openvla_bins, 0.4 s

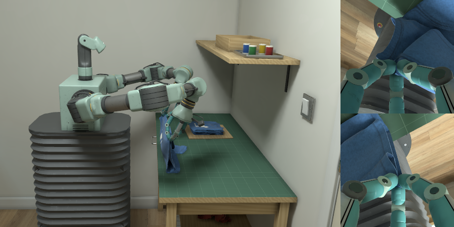R 7 103 1459, -41 89 21, -73 -18 -66, 1, tips 0 -7 147, 5 5 148, -8 6 147. L -25 6 1793, -41 89 22, 84 46 -29, 2, tips 0 8 147, 7 -6 148, -9 -6 146. Base. Camera 672, 3 -96 -28

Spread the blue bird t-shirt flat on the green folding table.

154 151 138 128 127 132 60 128 128 128 128 128 128 128 128 128 154 152 139 128 128 131 57 128 128 128 128 128 128 128 128 128 128 128 128
